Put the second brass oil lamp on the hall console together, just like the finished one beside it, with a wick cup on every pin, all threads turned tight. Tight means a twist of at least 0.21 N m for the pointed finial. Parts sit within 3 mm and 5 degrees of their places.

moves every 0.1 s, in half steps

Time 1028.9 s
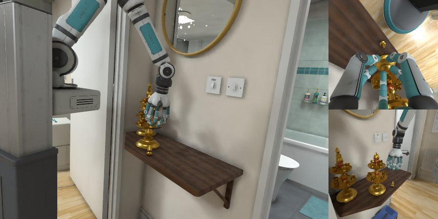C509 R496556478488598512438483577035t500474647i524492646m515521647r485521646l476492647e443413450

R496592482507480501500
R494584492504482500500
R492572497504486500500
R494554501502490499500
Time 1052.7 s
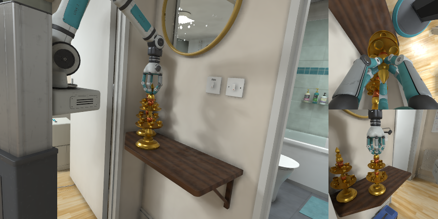C509 R487519513500600500427500568022t500483647i517494646m512515646r488516646l482495646e422406452

R499498498500606500500i487507493l514502493
R500498500500606500500
R500498500500608500500
R502498499500608500500
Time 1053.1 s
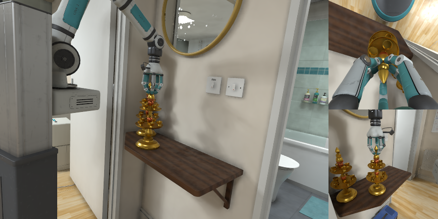C509 R487519513500600500498500600022t500483647i517494647m512515646r488516646l482495647e422406452

R502498499500606500500
R502498499500606500500
R502498499499608498500i487508492m490490493r508488493l515501492
R502498499499608498500
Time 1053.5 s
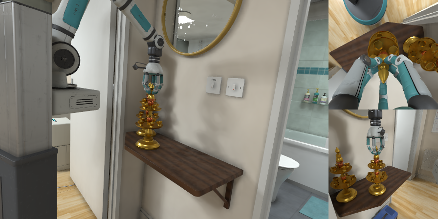C509 R487519513500600499570501572022t500482647i517494647m512515646r488516646l482495647e422406452

R502498499502606499500
R504498498502606499500
R503498497500608500500
R503498497500608500500
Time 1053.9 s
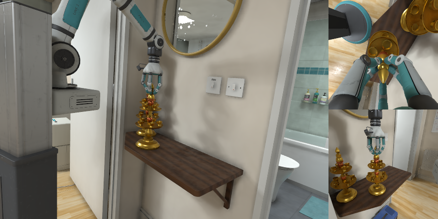C509 R487519513500600500600500500022t500482647i517494646m511515646r488515646l482494647e422406452

R503498497500606500500
R503498497500606500500
R503498497500606500500
R503498497499608498500
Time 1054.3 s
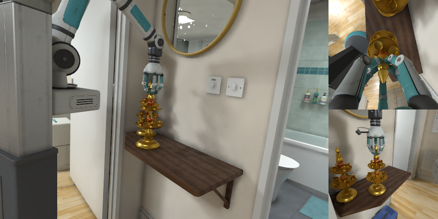C509 R487519513499600500571500429022t500482647i517494646m511515646r487515646l482494647e422406453

R502498495499608498500
R500498496500606500500i488508493r510490493
R500498496500606500500t500510495i488507493m491491493l514502492
R500498496500608500500t500505498i494503497m496495497r504495497l507501497
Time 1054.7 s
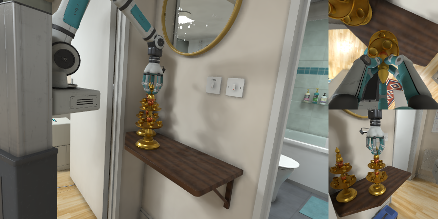C509 R487519513500600500509500400022t500482647i517494646m511515646r487516647l482494647e422406452

R500498496500608500500t500499500i500499500m500499500r500499500l500500501
R500498496500584500500i501500500m500501500r499500500l499500500
R500498496500540500500m500501500r499500500
Rt500500499i501501500r499501500l500499499
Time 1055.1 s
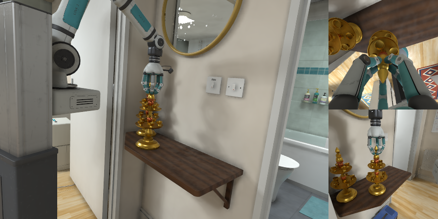C509 R487519513500600500444500417025t500480647i519493647m512516647r486517647l480494647e422406452

Rt500499499i502500499m501502499l499499499
R499498498t500496499i504499499m502503499r498503499l497498499
R499498498500484500500t500496500m502503500l497498500
R499498498500444500500r499502500l498499500
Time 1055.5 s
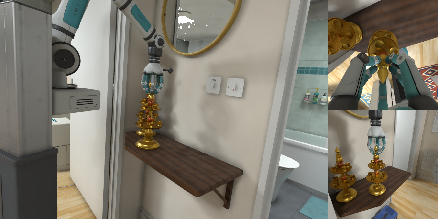C509 R487519513500600500445500416029t500478646i521493646m513518646r485518647l478493646e422406452

R499498498500408500500i501500501r501501500
R499498498500396500500
R501498497500394500500
R501498497502394499500
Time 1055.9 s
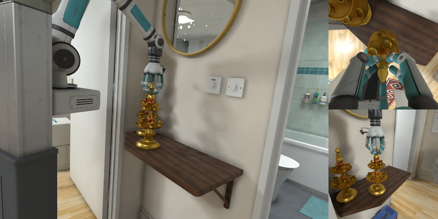C509 R487519513500600500518500402032t500476647i523492647m514519646r485520646l477492647e422406452

R499500498502394499500
R499500498500394500500
R499498498500392500500
R499498498500392500500
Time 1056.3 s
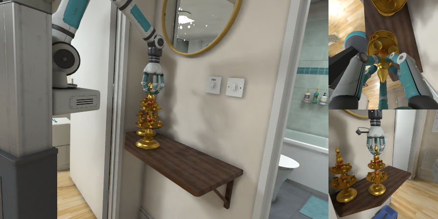C509 R487519513500600500583500444032t500476647i523492647m514519646r486520646l477492647e422406452

R499498498500394500500
R501498497500394500500
R501498497500394500500
R499498498500394500500
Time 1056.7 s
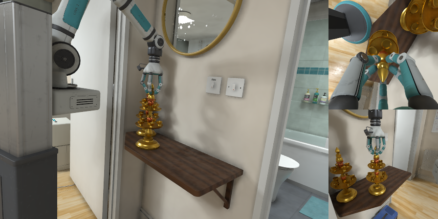C509 R487519513500600500598500519032t500476647i523492647m514519646r486520646l477492647e422406452

R499498498500394500500
R499498498500394500500
R500500496500394500500
R498500496500394500500
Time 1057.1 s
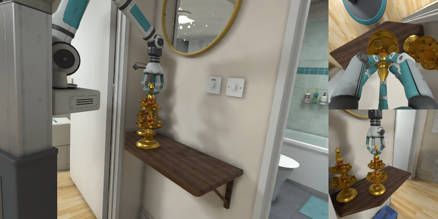C509 R487519513500600500556500583032t500476647i523492647m514519646r486520646l477492647e422406452

R499498498500392500500
R499498498500392500500
R501498497500394500500
R501498497500394500500
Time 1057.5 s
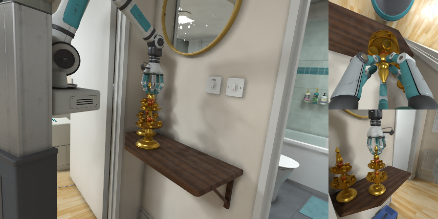C509 R487519513500600500479500598032t500476647i523492647m514519646r486520646l477492647e422406452

R499498498500394500500
R499498498500394500500
R499498498500394500500
R499498498500394500500
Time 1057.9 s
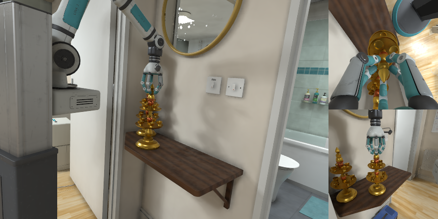C509 R487519513500600500422500562032t500476647i523492647m514519646r486520646l477492647e422406452

R499500498500394500500
R499500498500394500500t500502500i498501500m500499500r501499500l502501500
R501498497500392500500t500505500i495502500m498497500r503496500l505502500
R501498497502398499500t500505500
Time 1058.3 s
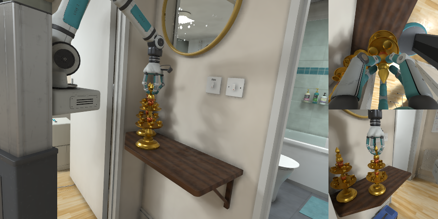C509 R487519513500600500401500488031t500477647i522493647m514519646r486519646l478493647e422406453

R498498496502438499500t500505500i495502500m498497500r503496500l505502500
R498498496500488500500t500505500i494502500m500500501r500501500l505502500
R499498498500540500500t500502499i498501499m500499500r501499499l502501499
R499500498500580500500t500505497i494502496m497495497r505494496l507502496
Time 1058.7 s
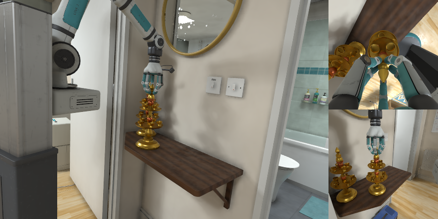C509 R487519513500600500407500464026t500481648i518494648m513518647r487518647l481495648e422406452

R498500496500600500500t500508495i489504493m493490494r508488494l512503493
R498498496500604500500t500510494i486505491m491488492r509486492l514503492
R499498498500606500500i486506492m491489493r508487493
R499498498500608500500m492490493r507488493
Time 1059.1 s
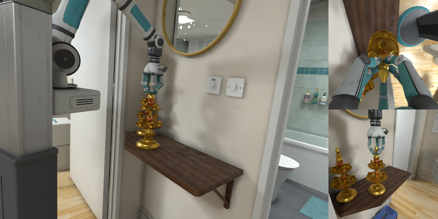C509 R487519513500600500408500538023t500482646i517493646m512516646r489517646l483495646e422406452

R499496498500608500500
R499498498500606500500
R499498498500606500500
R499496498500606500500
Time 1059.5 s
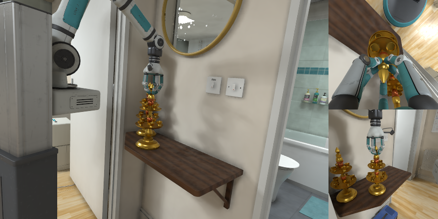C509 R487519513500600500462500593023t500482646i517493646m512516646r489516646l483495646e422406452

R502496499500608500500
R502498499500608500500i487507492m491491494r506487493l513502493
R502496499500606500500
R502496499500606500500
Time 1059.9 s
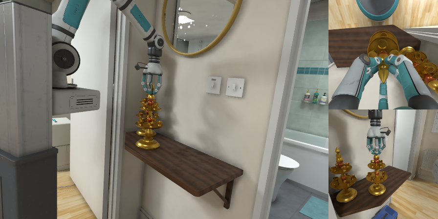C509 R487519513500600500540500592023t500481646i517494647m511516646r488516646l483494646e422406452

R502498499500608500500
R501498497502608499500
R501496497502606499500
R503496497500606500500
